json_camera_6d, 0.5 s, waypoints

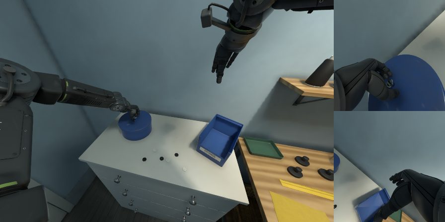R 156 -115 347, -1 81 59, 23 -57 79, 81, tips 13 -10 103, 18 89 104, 3 90 105, -11 90 102, -24 88 86. L -193 40 682, 0 79 62, -27 59 -76, 36, tips 13 -15 104, 18 -63 105, 3 -64 105, -10 -64 102, -23 -66 92. Camera 542, 1 -80 -59
{"right": {"position": [0.156, -0.115, 0.347], "rotation": [-0.974, -0.144, 0.177, 0.228, -0.574, 0.786], "gripper": 0.081, "thumb": [0.013, -0.010, 0.103], "index": [0.018, 0.089, 0.104], "middle": [0.003, 0.090, 0.105], "ring": [-0.011, 0.090, 0.102], "little": [-0.024, 0.088, 0.086]}, "left": {"position": [-0.193, 0.040, 0.682], "rotation": [0.963, 0.170, -0.209, -0.269, 0.595, -0.758], "gripper": 0.036, "thumb": [0.013, -0.015, 0.104], "index": [0.018, -0.063, 0.105], "middle": [0.003, -0.064, 0.105], "ring": [-0.010, -0.064, 0.102], "little": [-0.023, -0.066, 0.092]}}

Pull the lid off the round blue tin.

{"right": {"position": [0.156, -0.115, 0.347], "rotation": [-0.974, -0.145, 0.176, 0.228, -0.576, 0.785], "gripper": 0.081, "thumb": [0.013, -0.010, 0.103], "index": [0.018, 0.089, 0.104], "middle": [0.003, 0.090, 0.105], "ring": [-0.011, 0.090, 0.102], "little": [-0.024, 0.088, 0.086]}, "left": {"position": [-0.193, 0.040, 0.682], "rotation": [0.963, 0.170, -0.209, -0.270, 0.597, -0.756], "gripper": 0.024, "thumb": [0.013, -0.021, 0.104], "index": [0.018, -0.056, 0.105], "middle": [0.003, -0.057, 0.105], "ring": [-0.010, -0.057, 0.102], "little": [-0.023, -0.058, 0.092]}}
